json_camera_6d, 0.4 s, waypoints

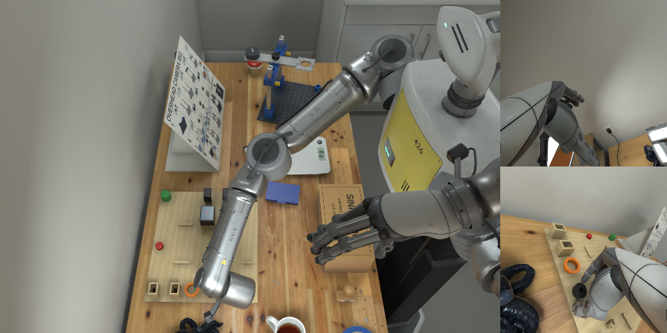R -112 359 1224, 0 59 81, -63 -62 46, 26, tips 14 20 134, 16 77 136, 7 47 80, -11 44 72. L 147 115 623, -47 60 64, 86 17 48, 104, tips 9 10 133, 25 -112 135, 6 -113 135, -11 -113 131. Base. Camera 1229, 0 -59 -81
{"right": {"position": [-0.112, 0.359, 1.224], "rotation": [-0.774, 0.512, -0.374, -0.634, -0.622, 0.460], "gripper": 0.026, "thumb": [0.014, 0.020, 0.134], "index": [0.016, 0.077, 0.136], "middle": [0.007, 0.047, 0.080], "ring": [-0.011, 0.044, 0.072]}, "left": {"position": [0.147, 0.115, 0.623], "rotation": [-0.185, -0.779, 0.599, 0.861, 0.166, 0.481], "gripper": 0.104, "thumb": [0.009, 0.010, 0.133], "index": [0.025, -0.112, 0.135], "middle": [0.006, -0.113, 0.135], "ring": [-0.011, -0.113, 0.131]}, "base": [0.000, 0.000, 0.000]}

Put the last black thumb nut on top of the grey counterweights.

{"right": {"position": [-0.112, 0.362, 1.227], "rotation": [-0.773, 0.511, -0.376, -0.634, -0.622, 0.459], "gripper": 0.016, "thumb": [0.015, 0.027, 0.134], "index": [0.017, 0.067, 0.136], "middle": [0.007, 0.047, 0.081], "ring": [-0.011, 0.044, 0.072]}, "left": {"position": [0.147, 0.114, 0.623], "rotation": [-0.185, -0.778, 0.600, 0.861, 0.167, 0.481], "gripper": 0.104, "thumb": [0.009, 0.010, 0.133], "index": [0.025, -0.112, 0.135], "middle": [0.006, -0.113, 0.135], "ring": [-0.011, -0.113, 0.131]}, "base": [0.000, 0.000, 0.000]}
